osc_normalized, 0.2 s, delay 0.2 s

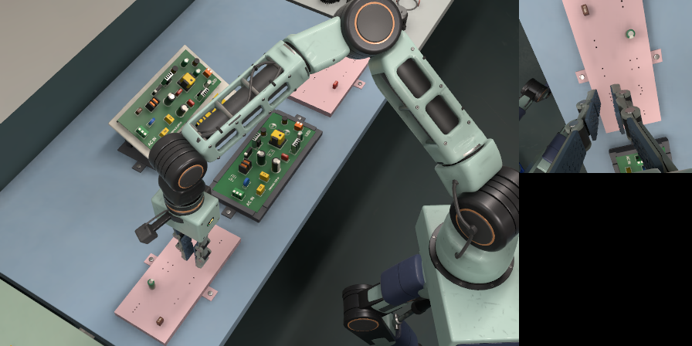R 530 -24 94, -1 -1 -100, 83 -55 0, 19. Base. Camera 432 569 1158, -2 -59 -81, -100 4 0

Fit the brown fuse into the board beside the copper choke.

[0.146, 0.215, -0.053, 0.000, 0.000, 0.000, 0.73, 0.000, 0.000, 0.000]
